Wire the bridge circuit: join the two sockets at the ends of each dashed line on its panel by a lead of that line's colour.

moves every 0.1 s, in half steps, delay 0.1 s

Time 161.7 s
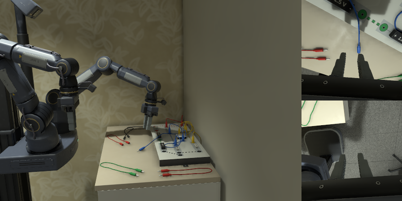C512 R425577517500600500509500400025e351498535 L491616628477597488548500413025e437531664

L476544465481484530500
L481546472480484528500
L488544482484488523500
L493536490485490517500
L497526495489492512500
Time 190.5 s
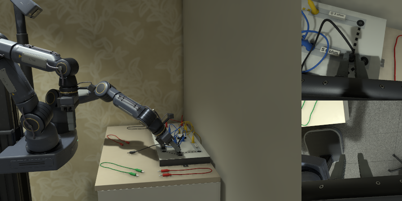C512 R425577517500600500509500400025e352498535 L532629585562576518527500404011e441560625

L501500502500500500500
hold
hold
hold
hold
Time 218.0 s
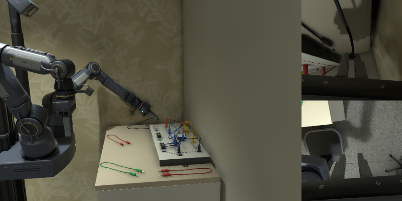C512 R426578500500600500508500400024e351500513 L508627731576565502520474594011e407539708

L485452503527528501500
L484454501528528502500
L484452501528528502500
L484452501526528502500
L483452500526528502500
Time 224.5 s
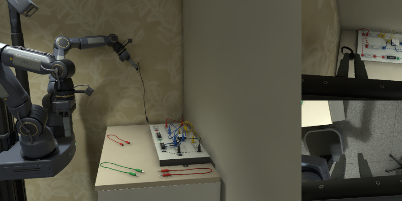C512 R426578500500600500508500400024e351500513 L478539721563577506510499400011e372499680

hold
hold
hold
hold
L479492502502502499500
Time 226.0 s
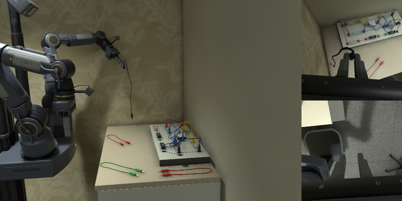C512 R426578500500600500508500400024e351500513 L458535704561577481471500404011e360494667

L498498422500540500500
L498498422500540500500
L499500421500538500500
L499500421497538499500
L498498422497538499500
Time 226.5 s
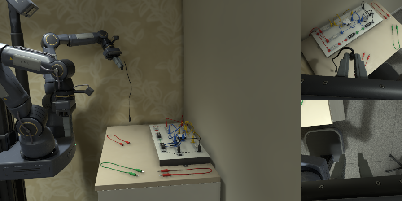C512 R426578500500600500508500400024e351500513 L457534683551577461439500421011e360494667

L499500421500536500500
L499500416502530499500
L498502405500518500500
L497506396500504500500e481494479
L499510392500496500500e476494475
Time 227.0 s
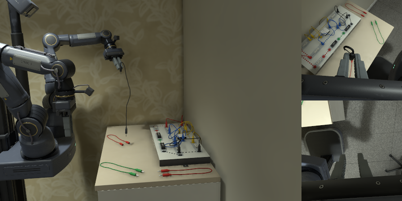C512 R426578500500600500508500400024e351500513 L458535661538577448419500441011e360495669

L498516395499494498500
L498524397499494498500
L503534401500492500500
L519540407500486500500
L536542415500480500500
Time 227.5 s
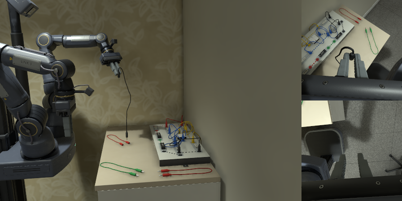C512 R426578500500600500508500400024e351500513 L458541632541577450422500437011e356494665

L557538420498478501500
L571528427497476499500
L581522435498476497500
L588522438499476498500
L590528444499476498500
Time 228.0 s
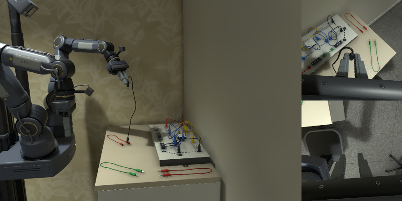C512 R426578500500600500508500400024e351500513 L473550612549577459436500423011e379499678

L589536446501474497500
L587542450501474497500
L587548453500474500500
L586554459500474500500
L583558463502474499500
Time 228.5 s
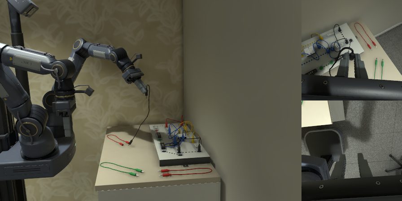C512 R426578500500600500508500400024e351500513 L497560597557576470454499411011e407505668

L583560465501474497500e576540431
L582562464501476497500
L582562464502476499500
L579562463502474499500
L572568463502474499500
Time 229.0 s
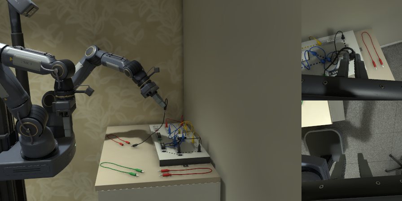C512 R426578499500600500508500400024e351500513 L518576585562576483474500403011e427516649

L561572468501476497500
L543586478501476497500
L527600489502476499500
L513604498502476499500
L504606502500476500500
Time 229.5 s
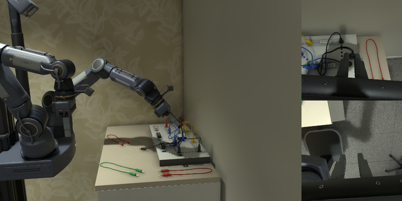C512 R426578499500600500508500400024e351500513 L532598577565576498496500400011e438531629

L499592503500482500500e515548468
L498574504500490500500e515542480
L498552504e511530488
L498532504e504516492
L498514501e502510496
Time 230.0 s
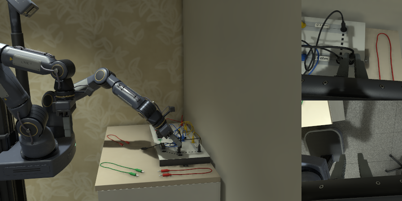C512 R426578499500600500508500400024e351500513 L533620577564576506510500400011e441542621

Le502506499
hold
L498498504
hold
L498502504
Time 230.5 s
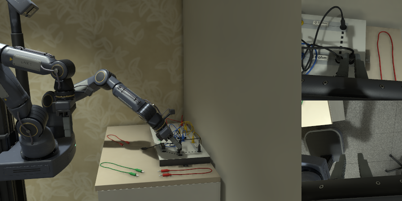C512 R426578499500600500508500400024e351500513 L533622577564576506509500400011e442544620

L498506504
L498510504
L497510502
L498510501
L498510501
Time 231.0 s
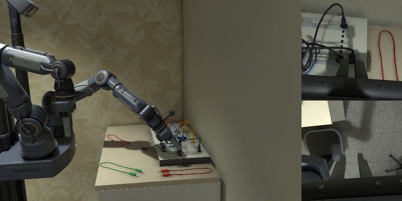C512 R426578499500600500508500400024e351500513 L533624577564576506509500400011e442544620

L498514501
L499512503
L498512504
L496512505
L496514505501498502500
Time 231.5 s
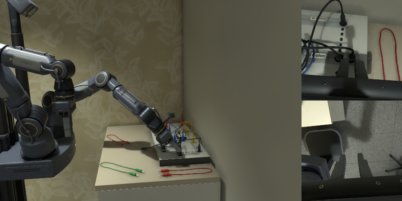C512 R426578499500600500508500400024e351500513 L533627577564576506509500400011e442546619

L495518506501498504500
L493520505
L493524505
L493526505
L492526506
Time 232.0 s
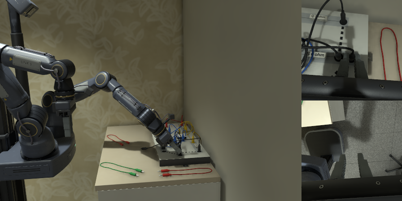C512 R426578499500600500508500400024e351500513 L533629577565576506510500400011e442547619

L492530506502498506500
L490534507501498509500
L501500502500500500500
hold
hold
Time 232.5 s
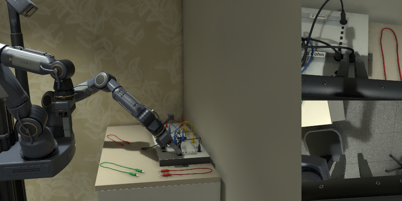C512 R426578499500600500508500400024e351500513 L533629577566575506510500401011e442546618

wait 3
L499498503
L499496503
hold
hold
L501496502500500500514
hold
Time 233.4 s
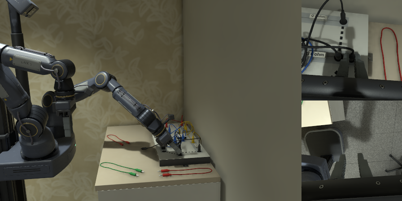C512 R426578499500600500508500400024e351500513 L533629577565576506510500400011e442546618

hold
hold
hold
L496498501
L491490501499502503500
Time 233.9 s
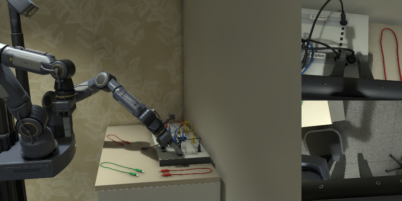C512 R426578499500600500508500400024e351500513 L533628577565576506510500401025e442546618

L481474501498506511500
L468460507497510521500
L457450515498512528500
L450450522500516532500
L447454529501516533500
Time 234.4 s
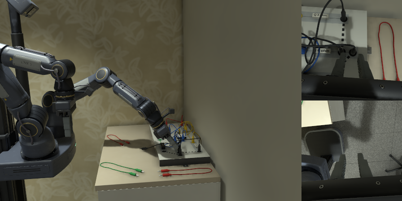C512 R426578499500600500508500400024e351500513 L527621578555584502504499400025e442540626

L447464536502516535500
L447470543502516535500
L446476549502516535500
L446484552505516535500
L450492554506516534500
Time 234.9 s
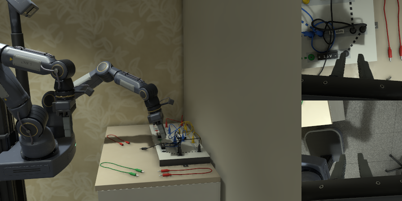C512 R426578499500600500508500400024e351500513 L514612588527596497489500401025e441535640

L449498557506516534500
L452504557508514533500e507518532
L455510558508514533500e511522524
L457518558508516533500
L458522555510516532500
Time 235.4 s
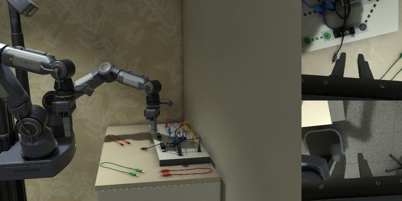C512 R426578499500600500508500400024e351500513 L501612602496600501475500403025e442537648

L462528550513516533500
L468532549514516531500
L470540542514516531500
L474546537513514530500
L480546528514514527500
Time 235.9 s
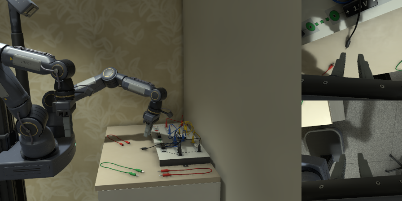C512 R426578499500600500508500400024e351500513 L492620615468594514461500408025e446546647

L487542521511512524500
L494532509510510518500
L496522505508506512500
L497512502505504507500
hold
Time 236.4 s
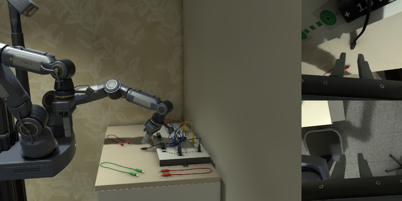C512 R426578499500600500508500400024e351500513 L489630619452584526452500412025e450560638

L498500501
hold
hold
L496512501499504498500
L494524502499508498500
L494528502500508500500
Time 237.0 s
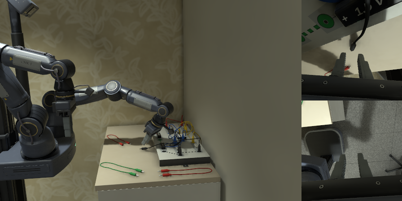C512 R426578499500600500508500400024e351500513 L489632619452583527450500413025e450561637

L496528501500508500500
L497522502
L497514502
L498506501500502500500
hold
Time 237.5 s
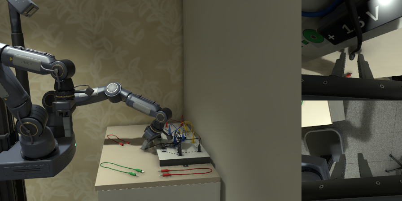C512 R426578499500600500508500400024e351500513 L488638619454584530446500416025e450564637

hold
hold
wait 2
L498498504
hold
hold
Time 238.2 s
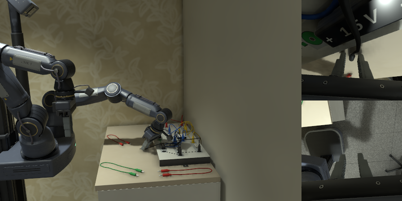C512 R426578499500600500508500400024e351500513 L488639619454583530445500417025e450564637

hold
L498498501499500498475
hold
hold
hold
hold
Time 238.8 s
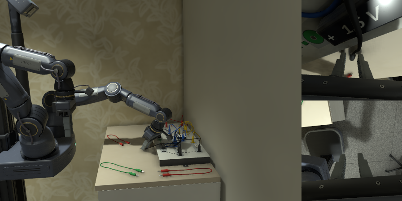C512 R426578499500600500508500400024e351500513 L488638619454584530445500417018e450563637

hold
L498496501
L498474501497496495500
L499448503494492487500e491448540
L502422503489488481500
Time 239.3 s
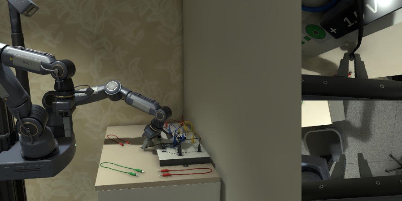C512 R426578499500600500508500400024e351500513 L489635619456585528446500416011e450561638

L506406501486486476500
L511398498485484474500
L515400494485484474500
L520404491485484471500
L525408488487484470500
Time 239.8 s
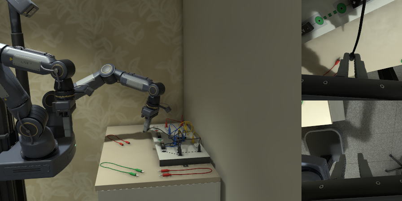C512 R426578499500600500508500400024e351500513 L492611618474596512458501409011e443540651

L530418484487484470500e473458521
L536424478487484470500
L539438476489484469500
L542448469490484468500
L544464465491484470500
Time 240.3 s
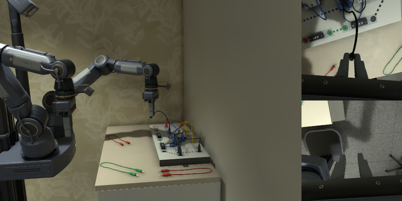C512 R426578499500600500508500400024e351500513 L501591613501600500472500404011e435528656

L545478462492484467500
L543500464494484466500
L539516461495484467500
L532534461495484467500
L525548461495484467500
